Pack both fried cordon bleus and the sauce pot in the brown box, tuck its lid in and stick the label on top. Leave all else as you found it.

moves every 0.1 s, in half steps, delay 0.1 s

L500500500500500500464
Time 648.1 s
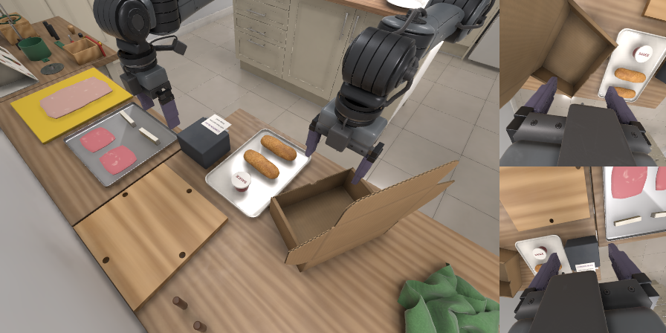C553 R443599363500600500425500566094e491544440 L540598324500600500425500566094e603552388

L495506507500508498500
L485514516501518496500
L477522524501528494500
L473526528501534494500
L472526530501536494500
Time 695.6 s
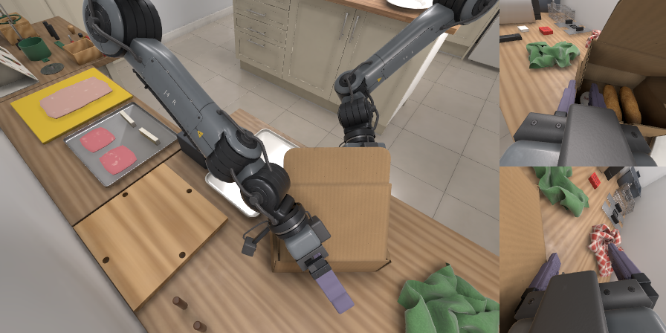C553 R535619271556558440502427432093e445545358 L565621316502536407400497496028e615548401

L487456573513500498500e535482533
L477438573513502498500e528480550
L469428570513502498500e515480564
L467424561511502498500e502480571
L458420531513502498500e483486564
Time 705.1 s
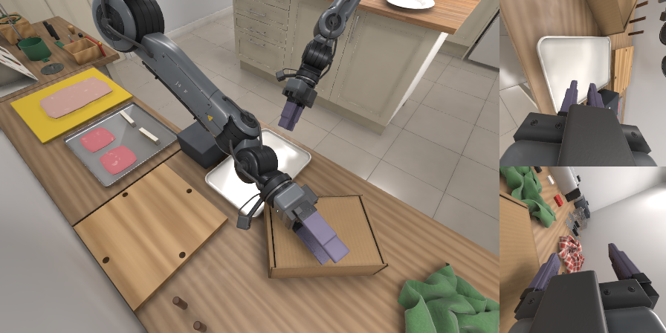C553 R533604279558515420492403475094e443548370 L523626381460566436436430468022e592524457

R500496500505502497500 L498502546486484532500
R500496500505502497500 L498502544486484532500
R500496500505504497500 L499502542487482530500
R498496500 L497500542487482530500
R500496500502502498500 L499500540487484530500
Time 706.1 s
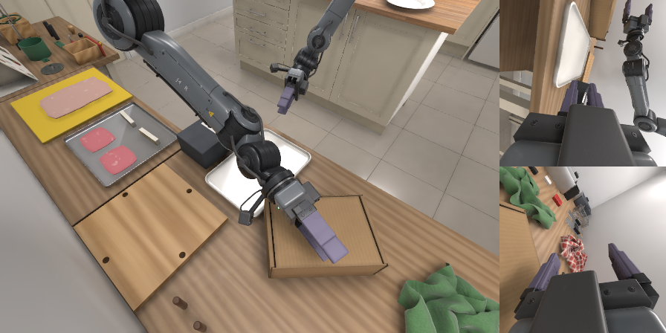C553 R533603279556518419486406470094e442548371 L523627402457527414488404475022e583529451

hold
hold
B500499499
B501492493
B502479481
B504464468
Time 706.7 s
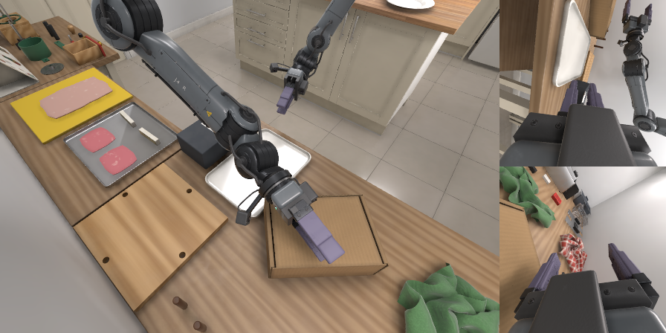C553 R530603279555518418485406470094e441548372 L521627402456528415487404475022e582529451

R492500501 B505452458
B505445452
B504444450
B504447452
B504454459
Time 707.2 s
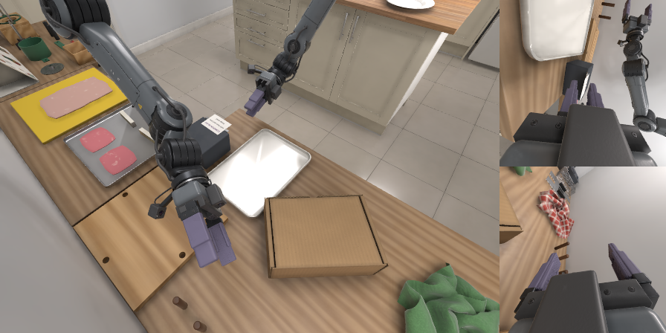C553 R481603278540518410481406473094e412548383 L493627400442527423484404478022e564529439

B504465469
B502480482
hold
hold
hold
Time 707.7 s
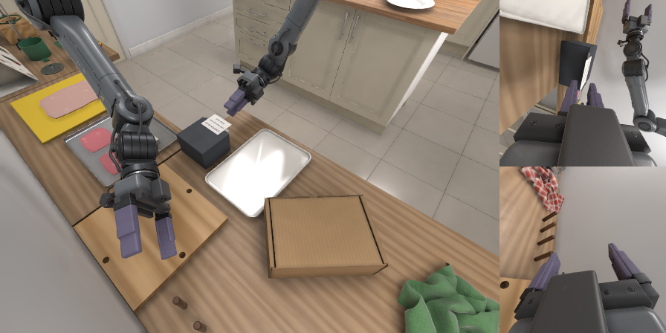C553 R458603280533518407479406474094e395548392 L480627401436527428482404479022e552529432

hold
hold
hold
L488506486493500507500
L477510471485500514500
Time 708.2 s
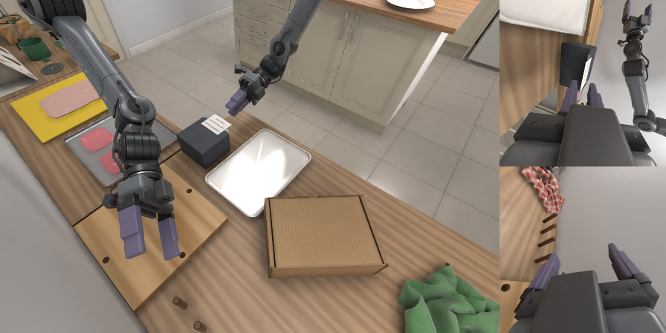C553 R459603280533518407479406474094e396548392 L481627401436527428482404480022e552529433

L466512461481500517500
L468510464481500515500
L475504469486500510500
L481502478493500505500
L492502490
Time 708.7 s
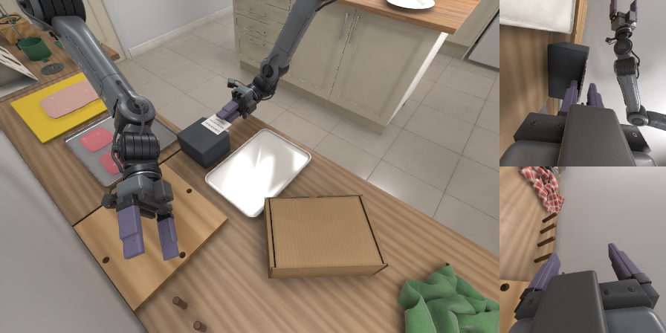C553 R459603280533518407479406475094e396548392 L473629392434508425495400495022e541540418

L496500497
hold
L500500500500502500478
hold
hold
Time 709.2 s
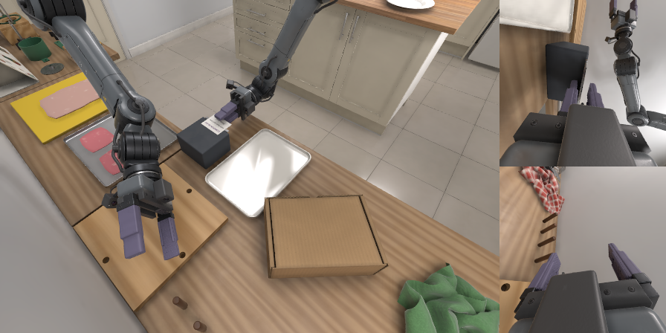C553 R459603280533518407479406474094e396548392 L473629391434507426495400495022e539541416

hold
hold
hold
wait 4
L500498500500498500500
hold
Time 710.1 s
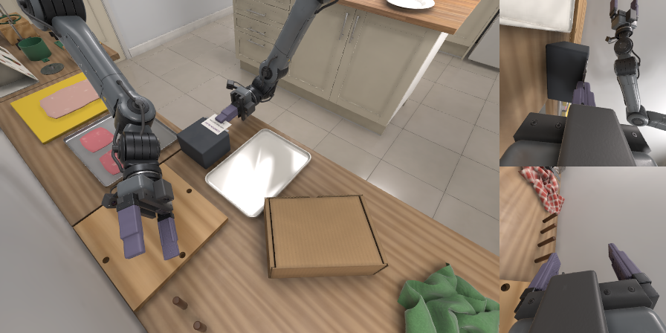C553 R459603280533518407479406474094e396548392 L473629391433507426495400495000e540541416

hold
L500498498505500507500
L500498498508500512500
L500498498510498514500
L500496498510500512500
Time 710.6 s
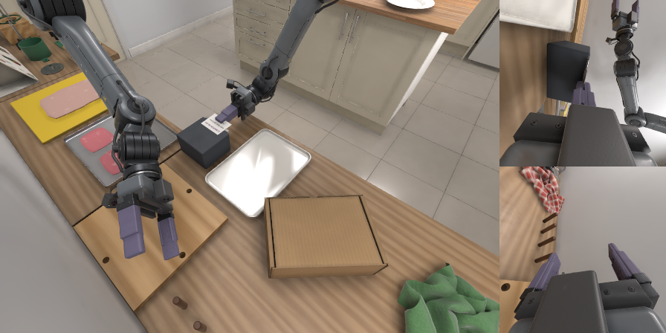C553 R459603280533518407479406474094e395548392 L473629391433507426498400492001e540541416

L500496498508500510500
hold
L500494500498500500500
L500492500493500495500
L502492500490500490500
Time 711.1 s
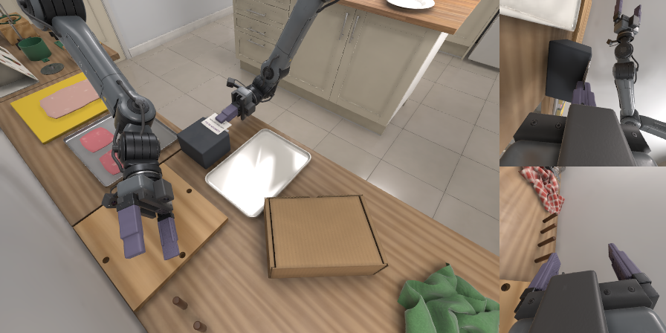C553 R459603280533518407479406474094e395548392 L473629391433508426502401488002e541541417

L502496502490500490500
L502498502
L500500500498498498500
L500500498
L500500500500500500500
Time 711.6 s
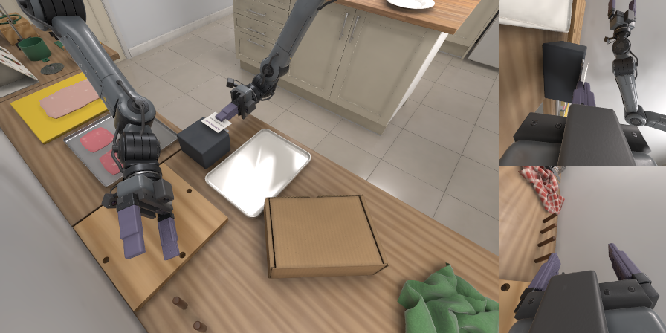C553 R459603280533518407479406474094e396548392 L473627391434507426496400495000e542540419

hold
Re492496488
Re484492475
Re483490469
Re483490469
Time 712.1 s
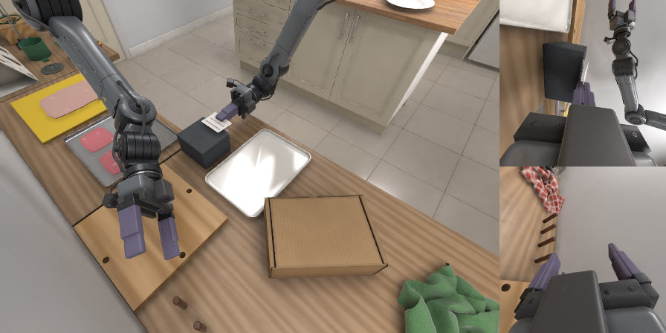C553 R459603280533518407478406475094e394547389 L473628391434507425495400495000e542540419

R504500501502498500460e485490473 L505494497500502500500
R512500502508492499460e481488482 L520478489500508498500
R526498505513486498460e476486486 L539466476501516496500
R539496507519482497500e473484481 L555464455501522496500
R549496511523478498460 L560466436501526496500
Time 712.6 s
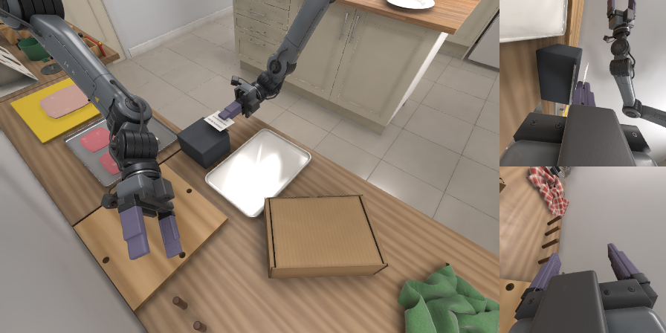C553 R461603280538522410480407468084e389544383 L477623389430508430493400495000e553536423

R549494511523478498460 L561468430503528494500
R550496513523478498460 L560470427503528492500
R552498513520480500460 L562474428501526492500
R550498513520482502500 L562476426501524492500
R554498516520484502500 L562480424504522491500
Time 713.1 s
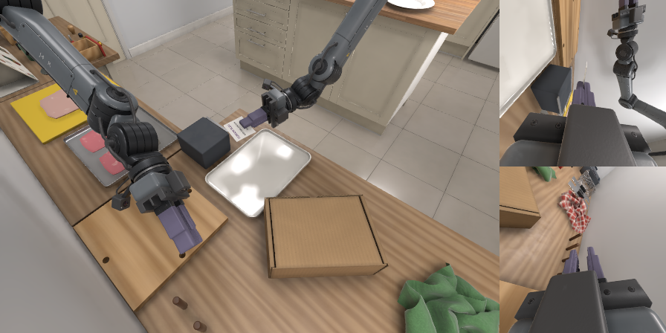C553 R475602283554539426486416447012e384540377 L494615370415515450486401495000e583530416

R554498516518486501500 L562482424504520491500e572478436
R556498516518486503500 L563484422504520491500
R558500516518488503500 L563486422504520491500
R560502515515490505500 L561488419504518489500
R562504519515490507500 L561492419502518486500
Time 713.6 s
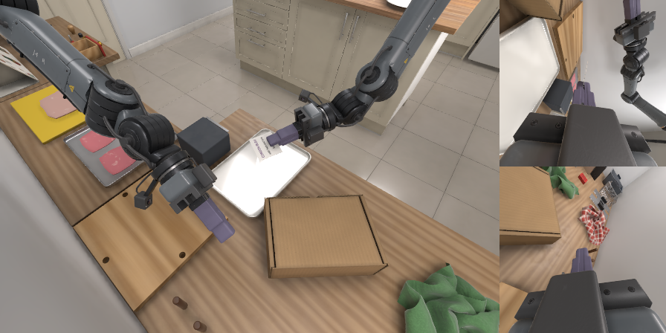C553 R490601288562552441496427432000e388539369 L511610349408525468476403495000e602523398

R564504519513492506500 L561494419502518486500
R564506519513494506500 L559498417504516487500
R569512522513496508500e551504475 L557502417504514487500
R573514523510498510500 L558508415505514485500
R577518526508498512500 L556514414505514485500
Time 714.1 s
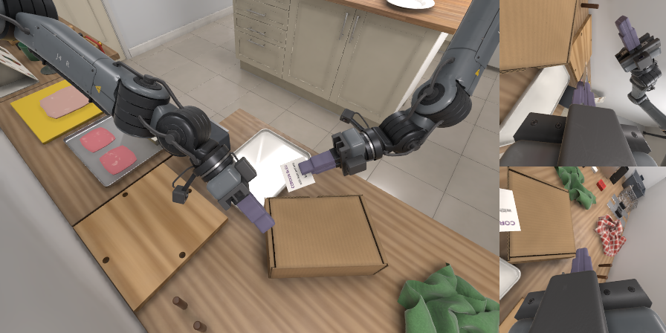C553 R506603293563561452504435424000e400541363 L526609329408536483464407496000e611519379

R582526529508500514500 L552524416505512485500
R584536529507504516500 L542534422503512484500
R576546528505504515500 L528542434502510486500
R553558520502504511500 L509550459502506490500
R531564510501502506500 L495548483501504494500
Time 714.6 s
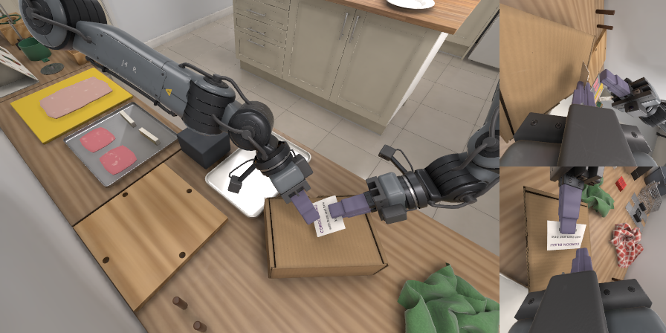C553 R530612301553573456512443419000e423543360 L540617304414550496450414498000e606521357

R515556507 L492538497501502496500
R508542501 L496526497
R500532500
R498522500 L500504502
R500514500
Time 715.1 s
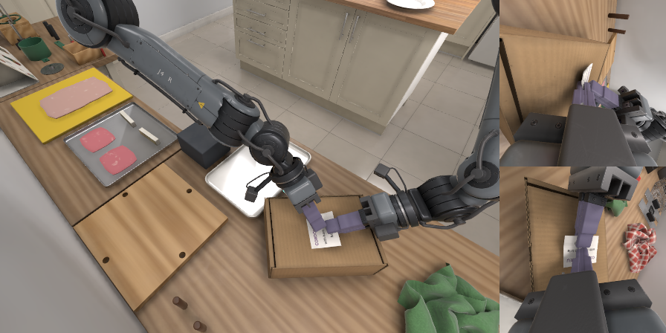C553 R535625302551574456513443419000e435543362 L540626302415553497447415499000e599526350

L500498502
hold
hold
L500496502502500500512
hold
